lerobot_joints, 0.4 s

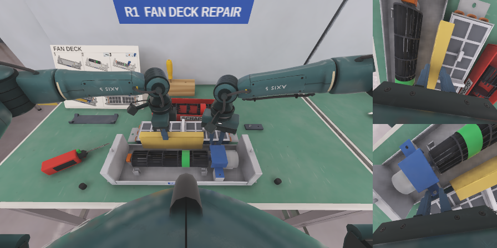R joints 101 30 -114 105 -80 72 88, 414 -109 75, -9 0 -100, 31 95 -3, 20. L joints 91 28 -99 101 -90 81 -17, 437 75 90, -1 -1 -100, 100 0 -1, 25. Torso joints 366. Base. Head 0 47. Camera 109 0 493, 68 0 -73, 0 -100 0
{"right_j1.pos": 100.8, "right_j2.pos": 30.3, "right_j3.pos": -114.0, "right_j4.pos": 104.6, "right_j5.pos": -80.3, "right_j6.pos": 71.6, "right_j7.pos": 88.1, "right_grip.pos": 18, "left_j1.pos": 90.8, "left_j2.pos": 27.9, "left_j3.pos": -98.6, "left_j4.pos": 100.9, "left_j5.pos": -90.0, "left_j6.pos": 81.2, "left_j7.pos": -17.4, "left_grip.pos": 23, "t1.pos": 365.6, "forward.pos": 0.0, "left.pos": 0.0, "turn_left.pos": 0.0, "pan.pos": -0.1, "tilt.pos": 47.1}

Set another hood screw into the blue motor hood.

{"right_j1.pos": 102.6, "right_j2.pos": 33.3, "right_j3.pos": -112.8, "right_j4.pos": 102.4, "right_j5.pos": -78.1, "right_j6.pos": 74.6, "right_j7.pos": 82.9, "right_grip.pos": 18, "left_j1.pos": 90.8, "left_j2.pos": 27.8, "left_j3.pos": -98.6, "left_j4.pos": 100.9, "left_j5.pos": -90.0, "left_j6.pos": 81.2, "left_j7.pos": -17.3, "left_grip.pos": 0, "t1.pos": 365.6, "forward.pos": 0.0, "left.pos": -0.1, "turn_left.pos": 0.0, "pan.pos": 0.0, "tilt.pos": 47.0}
